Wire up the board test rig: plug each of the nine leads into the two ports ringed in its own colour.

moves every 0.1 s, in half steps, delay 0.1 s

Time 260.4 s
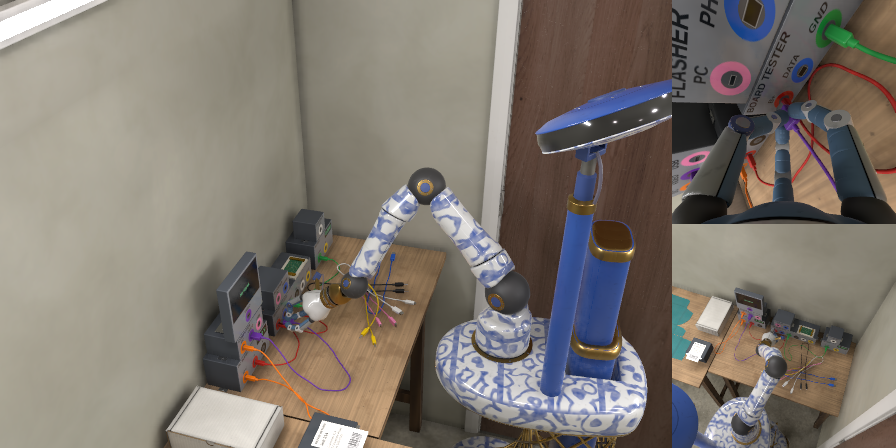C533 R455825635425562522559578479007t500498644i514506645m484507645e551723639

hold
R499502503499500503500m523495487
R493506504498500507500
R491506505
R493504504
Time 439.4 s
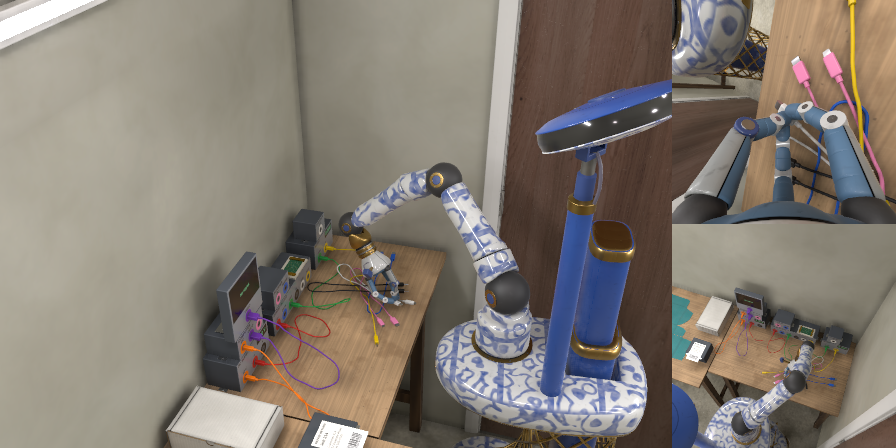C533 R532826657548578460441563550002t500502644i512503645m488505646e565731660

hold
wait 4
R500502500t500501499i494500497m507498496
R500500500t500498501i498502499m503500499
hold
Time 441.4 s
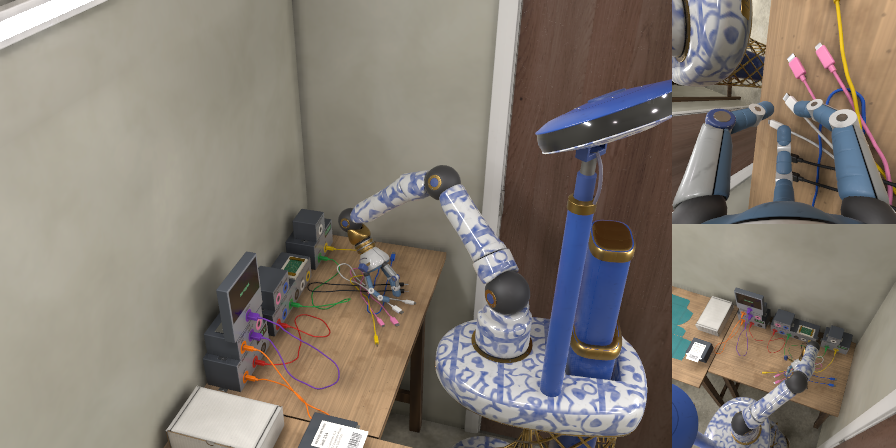C533 R531825660546574452448567554028t500478646i519511647m481511646e564734662

hold
R510520491503502501500
R519538481
R519536481
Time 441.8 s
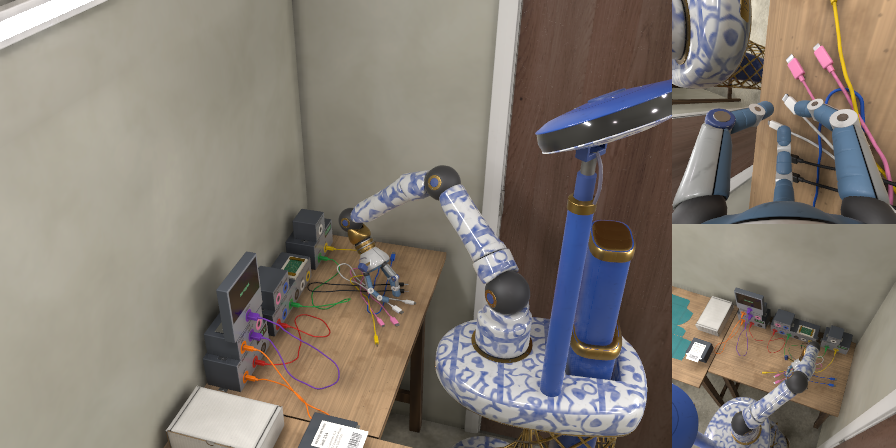C533 R531826659545575452449566555029t500478646i519511647m481511646e564734662

R510526491501500502500
R503518497
R501514497
hold
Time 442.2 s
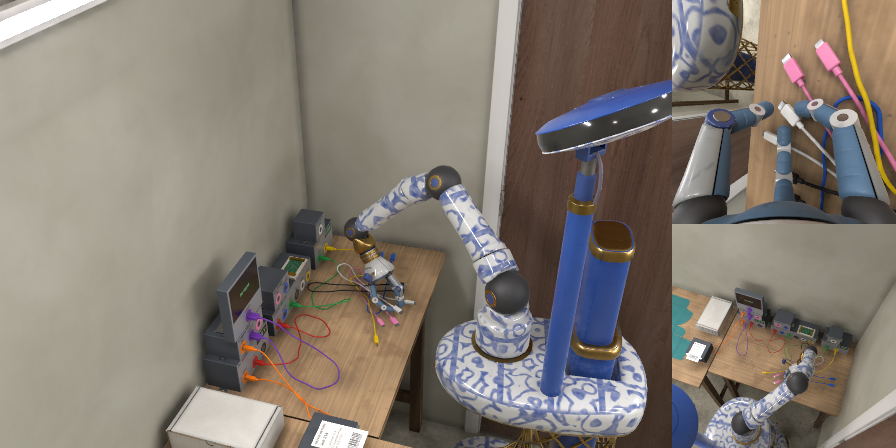C533 R534832657545575452449566555029t500478646i519511647m481511646e565735663

hold
hold
R500502500t500504500i496499500m503499500
hold
R500502500t500504500i496499500m503499500
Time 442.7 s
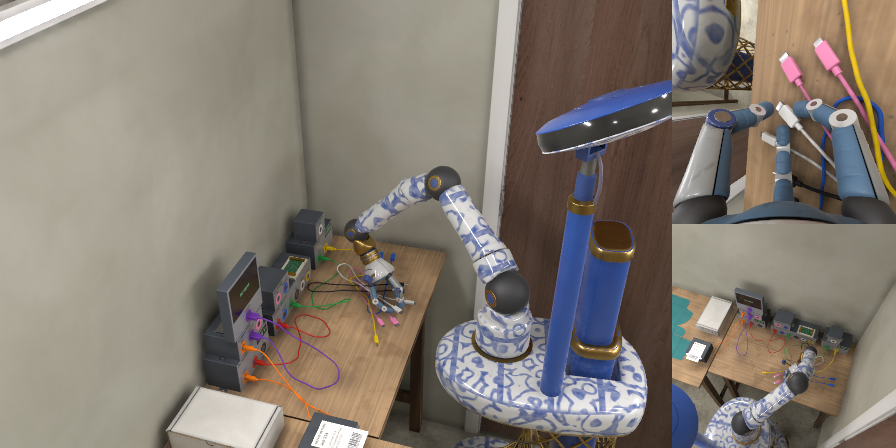C533 R534833656545576452448566555027t500478646i519510646m481510646e565735663

Rt500504501i496499501m503499501
Rt500504501i496499501m503499501
Rt500505500i496498500m504499500
Rt500506500i500501500m500501500
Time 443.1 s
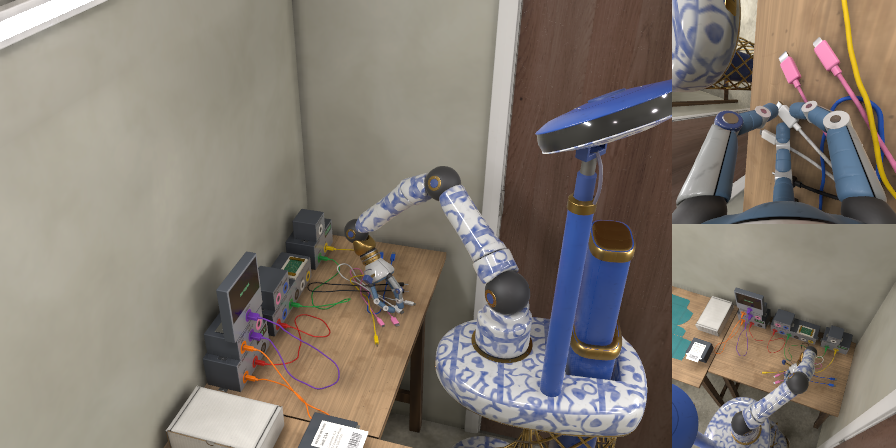C533 R534833656544576452448566555017t500485647i514507647m484507647e564735663

Rt500506500
Rt500505500
Rt500506500
Rt500506500
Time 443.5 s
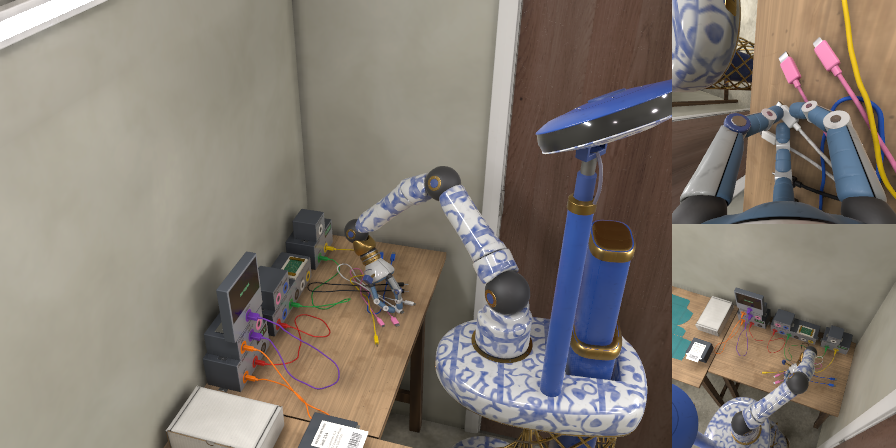C533 R534833656544575452448566555013t500491647i515507647m484508646e565735663

Rt500506500
Rt500506499
Rt500504498i494498498m505498499
Rt500506496i491495496m509496497
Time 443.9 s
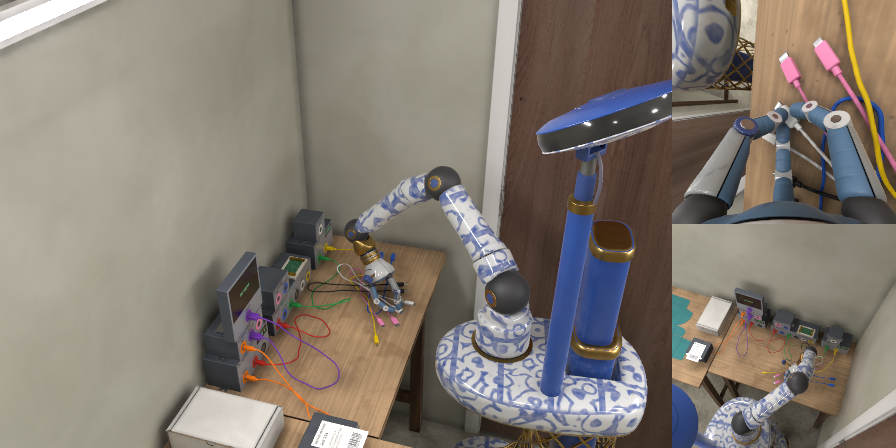C533 R534833656545575452448566555009t500497647i515508647m484508646e565735663

Ri491495496
Rt500505497i490495496m509496496
R500502500t500505497i489495495m510496495
hold
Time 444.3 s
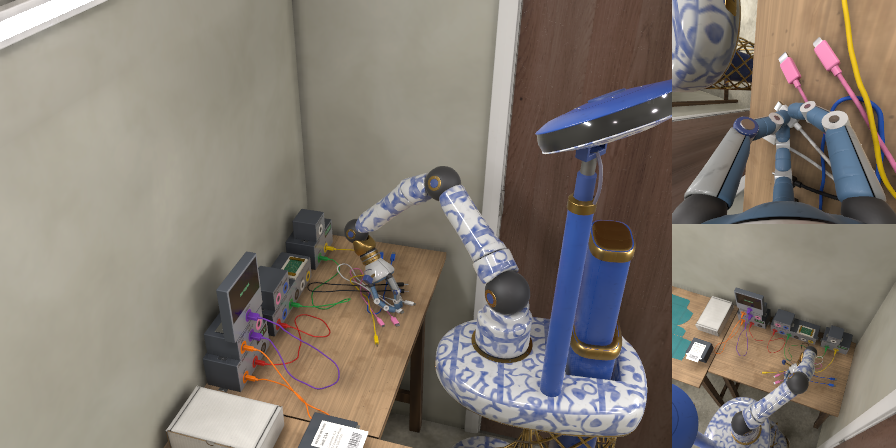C533 R534833656544575452448566555004t500500645i513506646m486507646e564735663

hold
Rm510496495
R500504500
hold
Rt500503499i492497497m507498497
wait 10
R500500500
hold
Rt500504498i491497496m508498497
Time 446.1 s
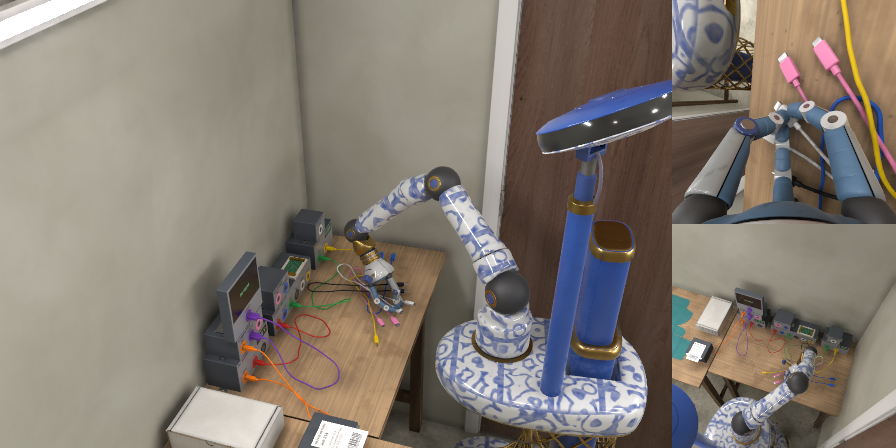C533 R534833657545575452449566555004t500499646i513505647m486506646e564736663

Rt500505497i490496495m509497496
R500500500i489496494m511496495
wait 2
Rt500503498i491497496m509498496
Rt500502499i492498497m507499497
R500504500t500498500i494499498m506500498
R501506497t500491502i497501500m504501500
Rt500488501i498502500m503502500
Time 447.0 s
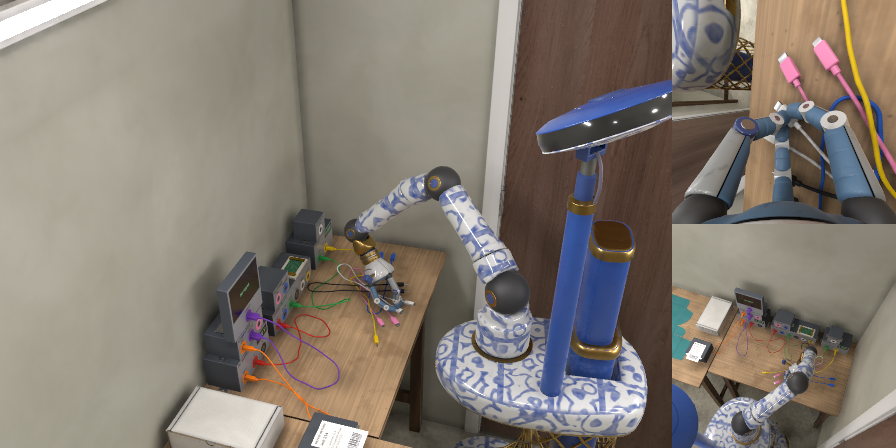C533 R534833657544576452448566555003t500500645i513505646m486505646e564736663

Rt500488502m503502501
Ri497503500m504502500
Rt500497500m505502500
Ri496503500m505503500
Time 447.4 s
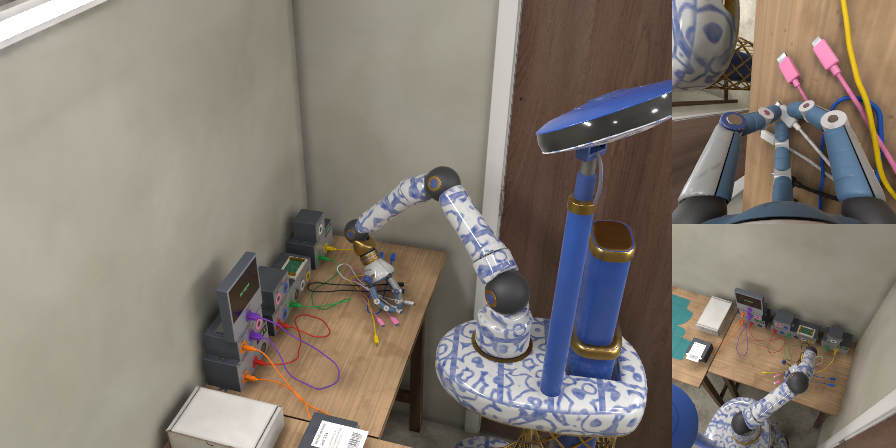C533 R534834657544576452448565555013t500487647i514505647m486505647e564736663

Rt500501500i495503500m506503500
Rm506503499
Ri494504499m507504499
hold
Ri493504498m508504498
Ri493504498
Rm509504498
Rt500503500i495502499m506502499
Rt500504498i492499497m508499497
Rt500507496i488495494m512496494
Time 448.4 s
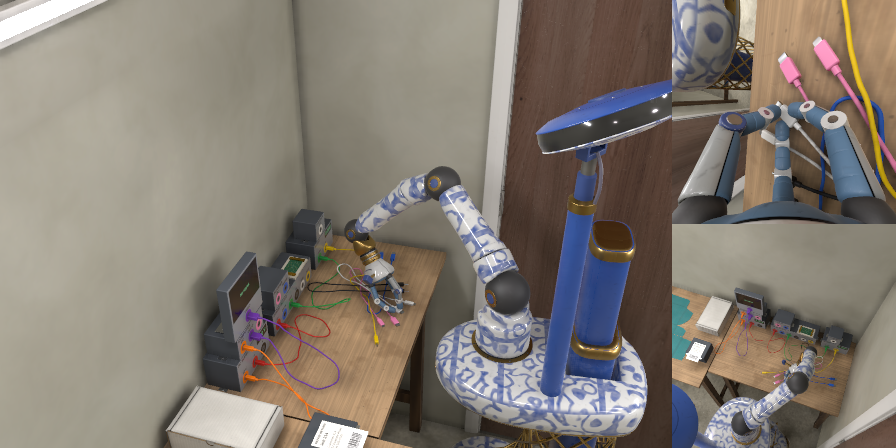C533 R534834657545576452448566555012t500488647i514506647m486505647e564736663

Rt500510495i483493491m518493491
Rt500508496i483493491
hold
R500500500
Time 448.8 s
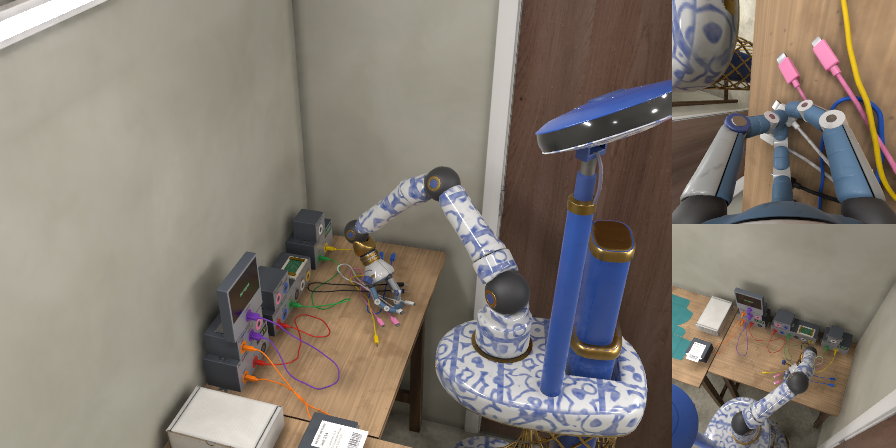C533 R534834656544576452448566555004t500497642i514502646m487502646e564736663

hold
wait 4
Ri484495492m516495492
Rt500498501i488497495m512497495
Rt500493503i494501498m505501498
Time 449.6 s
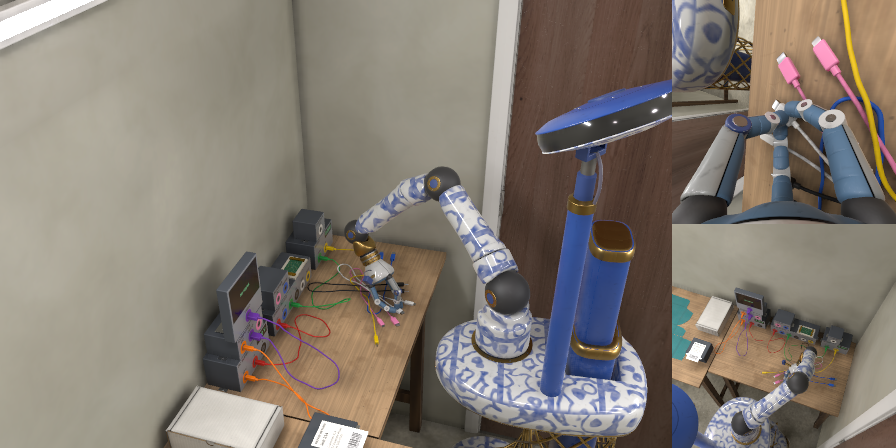C533 R534834656544576452448566555004t500497642i514501646m487502646e564736663

Rt500490504i499503500m501503500
Rm501504500
Ri498504500m502504500
Ri496504500m503504500
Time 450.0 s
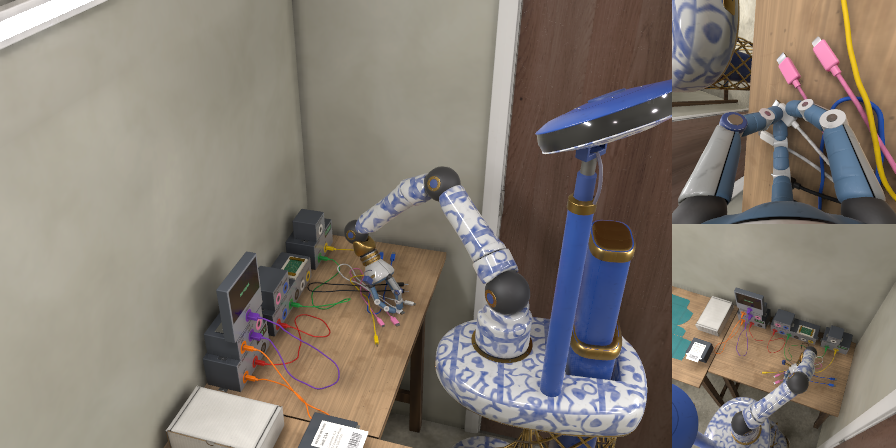C533 R534834656545575452448566555011t500489646i515503647m486503647e564736663

Rm504504499
Ri495504499m504505499
Ri494505499m505505499
Rm505505499
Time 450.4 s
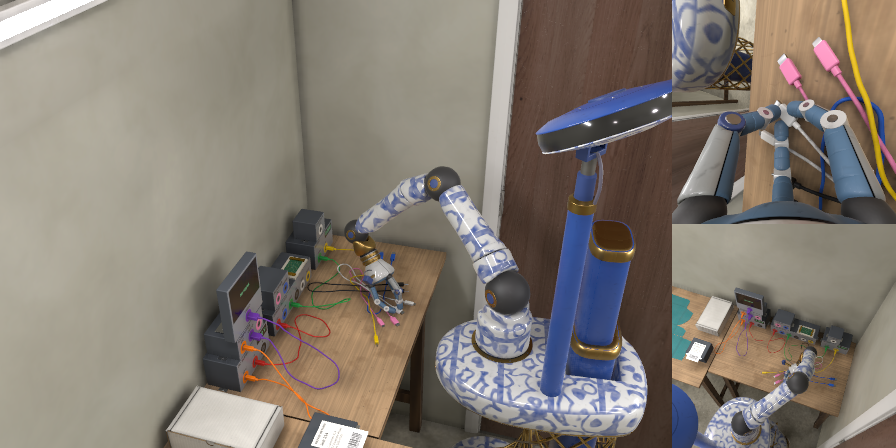C533 R534834656545575452448566555013t500487646i515504647m486504647e564736663

Ri493505499m506505499
Rm507505499
R501500502i492506498m507506499
R499496503
R498492501i491505498m508505499
R500490500
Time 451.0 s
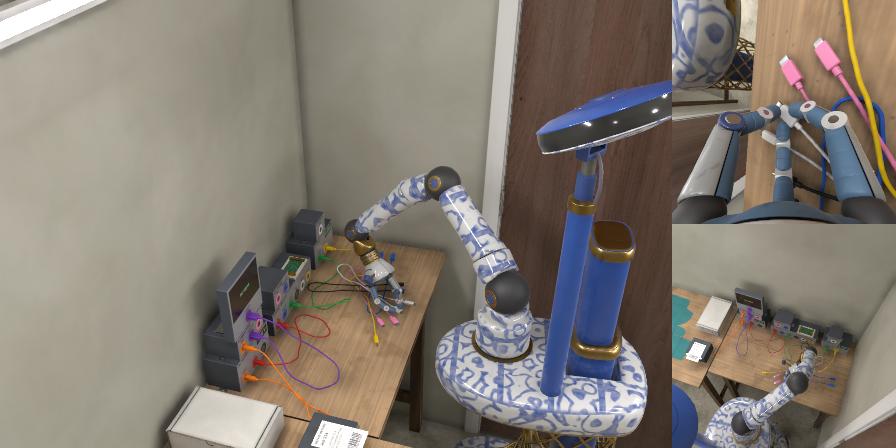C533 R534833656545575452448566555014t500487646i514508648m486508647e564735663

R500488500i490501497
R500486500i490499496m509499496
R500488500i490497496m510497496
R500492500i490496495m511496495
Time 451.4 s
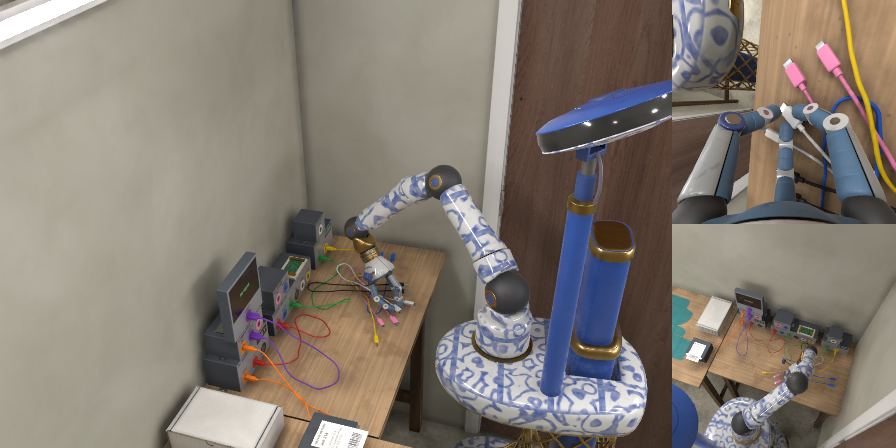C533 R534831656544576452448565555017t500487646i513512648m486512649e565734662

Ri489496495m511496495
Ri489495495m511495495
Rm512495494
Ri488496494m512495494
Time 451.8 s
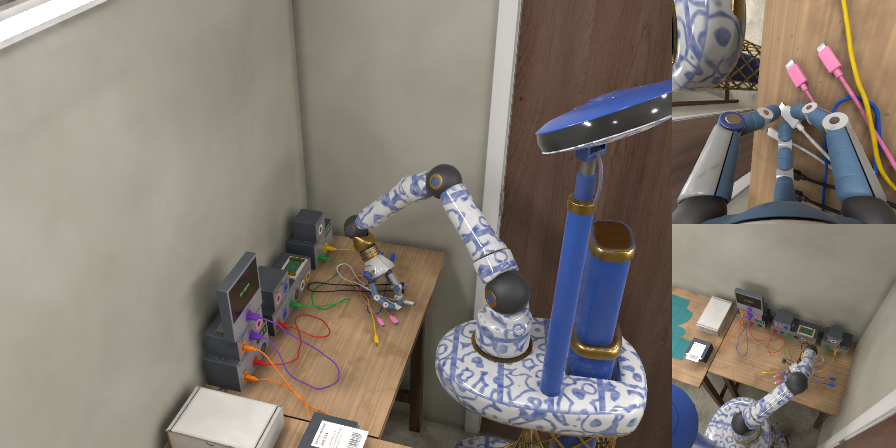C533 R534830656544576452448566555015t500487646i513509648m486510648e565733662

Ri488496494m513496494
Ri487497494m513496494
hold
Rm514496494
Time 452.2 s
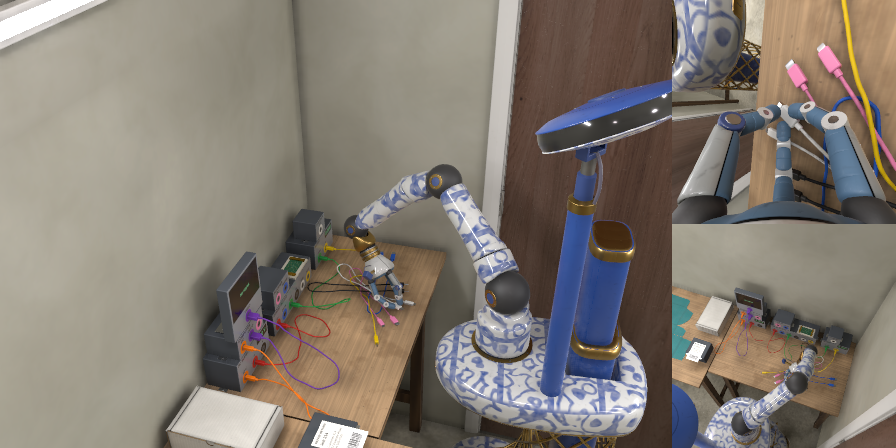C533 R534830656544576452448566555013t500487646i513506647m486507647e565733662

R501494502500498500500m515496493
R501484504500496500500i487498494
R502478508500490500500i486498494
R505476515500480500500m516496493
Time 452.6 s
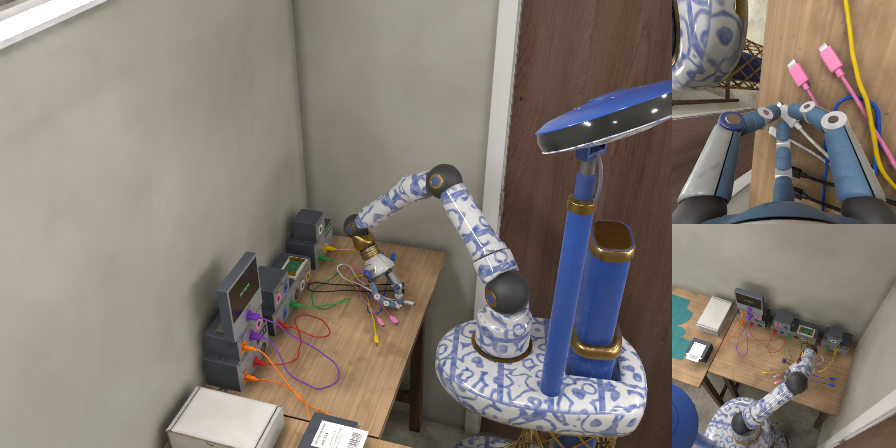C533 R534829657545575452448566554012t500487646i513506647m486507647e565733662

R507476521500470500500i485498494
R508478527500464500500m516496492
R509480529502462499500i485499494m516497492
R509482529502462499500i484499494m517497492
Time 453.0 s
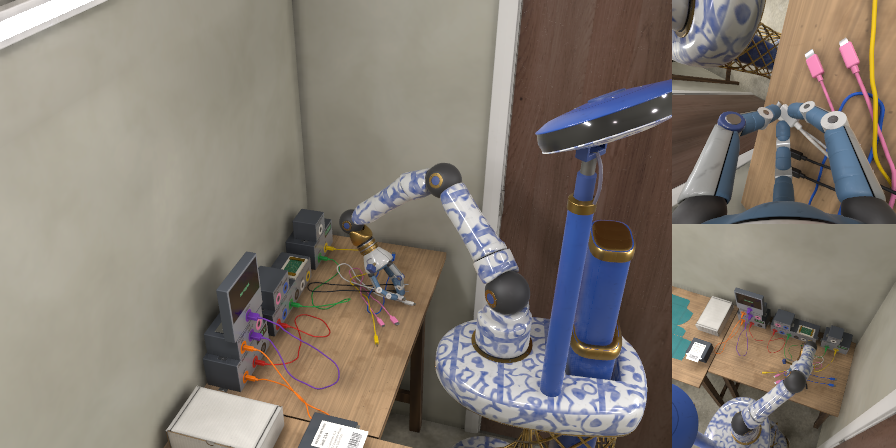C533 R535824661553576462438565544012t500487646i513506647m487506647e564731660

R507486529500460500500
R505490530499460498500i484499493e495500497
R503490529501460497500i483499493m517497491e497500497
R503490529502460499500
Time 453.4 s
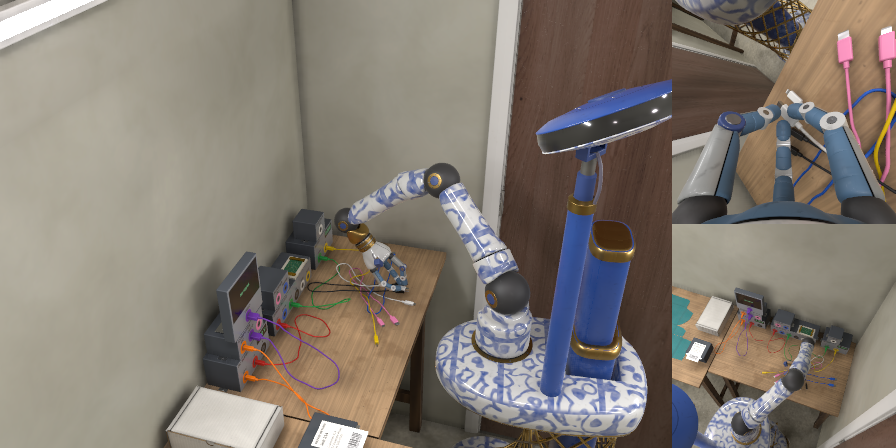C533 R537821667561576476430565527011t500487646i512506647m488506647e563730658

R501492529500460500500m517497491
R501492529500460500500
R499492530500462500500i485500493
R498492528502462499500
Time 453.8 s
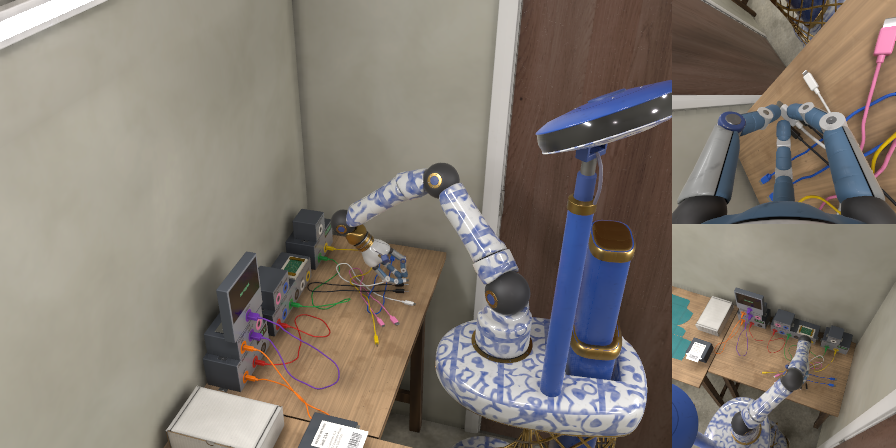C533 R538819675566575496425566504011t500487646i512506647m488506647e562729657

R496494528502460499500
R496496528500460500500i484500492
R496496528500460500500m518497491
R495494529500462500500
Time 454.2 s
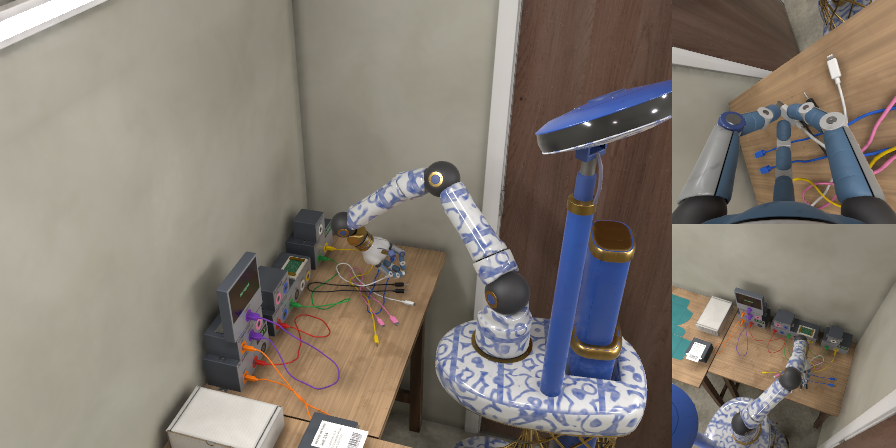C533 R537818681564575515427566483011t500487646i512506647m488506647e563727655

R494494527500462500500
R492496528501462502500e516488497
R492496528503460501500m518497490
R491498526502460499500
